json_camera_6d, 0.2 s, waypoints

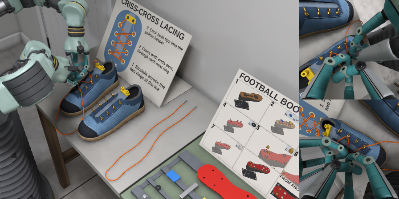R -279 -75 1342, 31 25 92, -56 83 -4, 7, tips 0 24 115, 6 1 145, -5 2 145. L -269 -88 1353, -4 95 30, -65 21 -73, 11, tips 0 -28 100, 4 -4 145, -6 -4 145. Base. Camera 1000, 0 -72 -70
{"right": {"position": [-0.279, -0.075, 1.342], "rotation": [0.770, 0.499, -0.398, -0.558, 0.829, -0.040], "gripper": 0.007, "thumb": [0.000, 0.024, 0.115], "index": [0.006, 0.001, 0.145], "middle": [-0.005, 0.002, 0.145]}, "left": {"position": [-0.269, -0.088, 1.353], "rotation": [0.763, 0.223, -0.607, -0.646, 0.208, -0.735], "gripper": 0.011, "thumb": [0.000, -0.028, 0.100], "index": [0.004, -0.004, 0.145], "middle": [-0.006, -0.004, 0.145]}, "base": [0.000, 0.000, 0.000]}

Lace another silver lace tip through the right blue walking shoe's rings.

{"right": {"position": [-0.278, -0.076, 1.342], "rotation": [0.770, 0.499, -0.398, -0.558, 0.829, -0.039], "gripper": 0.012, "thumb": [0.000, 0.024, 0.113], "index": [-0.010, -0.003, 0.134], "middle": [0.009, -0.003, 0.135]}, "left": {"position": [-0.270, -0.087, 1.353], "rotation": [0.763, 0.224, -0.607, -0.646, 0.207, -0.735], "gripper": 0.017, "thumb": [0.000, -0.028, 0.100], "index": [-0.010, -0.001, 0.136], "middle": [0.010, 0.000, 0.135]}, "base": [0.000, 0.000, 0.000]}
